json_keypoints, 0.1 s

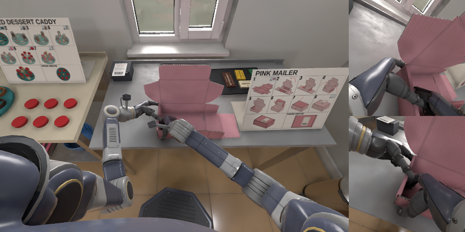R 421 128 783, -11 33 -94, 99 16 -6, 66, tips 16 6 124, 23 88 126, 7 85 125, -10 41 64, -22 39 58. L 504 157 822, 3 -91 -40, -96 -15 25, 96, tips 26 15 122, 22 -98 126, 6 -106 125, -10 -41 66, -21 -39 59. Base. Head 10 57. Camera 99 12 1429, 54 10 -83, 18 -98 0
{"right": {"points": [434.9, 88.7, 895.7, 379.0, 121.0, 785.8, 463.4, 134.7, 780.3], "thumb": [16.0, 5.5, 124.3], "index": [23.0, 87.8, 125.7], "middle": [6.7, 84.6, 125.0], "ring": [-9.5, 40.7, 64.5], "little": [-21.6, 38.9, 58.2]}, "left": {"points": [499.6, 267.2, 870.1, 448.1, 149.0, 836.1, 559.2, 165.9, 807.1], "thumb": [25.7, 15.4, 121.8], "index": [21.9, -97.5, 126.2], "middle": [6.3, -106.3, 125.3], "ring": [-9.7, -40.5, 65.9], "little": [-21.5, -39.3, 59.2]}, "base": [0.0, 0.0, 0.000], "head": [0.182, 0.986]}

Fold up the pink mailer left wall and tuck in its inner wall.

{"right": {"points": [437.2, 88.1, 892.0, 381.8, 120.6, 782.5, 463.6, 133.8, 776.5], "thumb": [15.3, 7.7, 124.5], "index": [23.4, 87.2, 125.7], "middle": [6.6, 83.6, 125.2], "ring": [-9.6, 40.8, 64.0], "little": [-21.4, 38.8, 58.2]}, "left": {"points": [501.1, 268.4, 874.6, 455.6, 150.9, 838.5, 556.4, 167.4, 811.8], "thumb": [1.1, 3.8, 122.6], "index": [22.9, -92.6, 127.2], "middle": [6.5, -105.7, 125.8], "ring": [-9.8, -40.6, 65.2], "little": [-21.3, -39.3, 59.3]}}
